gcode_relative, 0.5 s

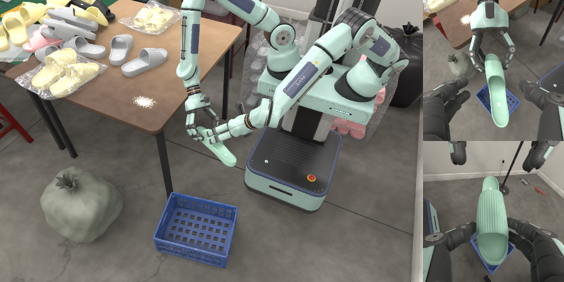R 521 -358 731, 48 53 -70, 85 -49 20, 56, tips 0 -44 176, 15 32 177, -15 36 177. L 555 -259 817, -16 -60 -78, -85 49 -21, 103, tips 0 64 177, 15 -62 178, -15 -62 178. Camera 1322 51 1705, -60 -28 -75, -44 90 1

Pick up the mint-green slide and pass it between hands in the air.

T1 G91 G1 X0.0 Y-0.1 Z0.0 A0.0 B0.0 C0.0 S41.1
T2 G91 G1 X-1.8 Y-4.4 Z-8.0 A0.0 B0.0 C0.0 S94.4
T2 M100 (thumb) 0.0 -7.1 0.3
T2 M100 (index) 0.0 4.1 0.0
T2 M100 (middle) 0.0 4.1 0.0
